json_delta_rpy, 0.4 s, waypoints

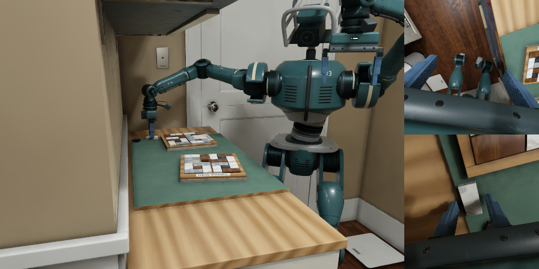R 129 -702 39, 1 0 -100, 83 55 0, 45. L 480 96 335, 0 0 -100, 0 -100 0, 110. Base. Camera 1366 -12 398, -91 -32 -25, -33 95 -1

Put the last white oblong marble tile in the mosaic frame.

{"right": {"position": {"x": 0.0, "y": -0.2, "z": -5.7}}}
